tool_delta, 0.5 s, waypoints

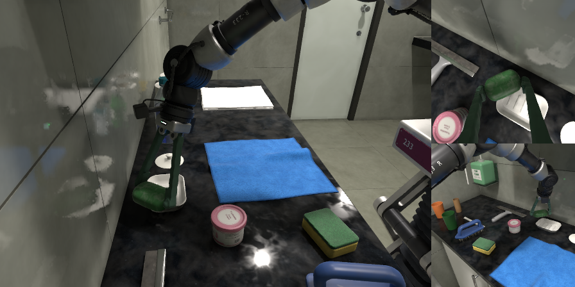R -120 394 497, -27 91 -31, -73 1 69, 83. Camera 461, 1 49 87, 100 -2 0

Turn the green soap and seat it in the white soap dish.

R479513491483499539494
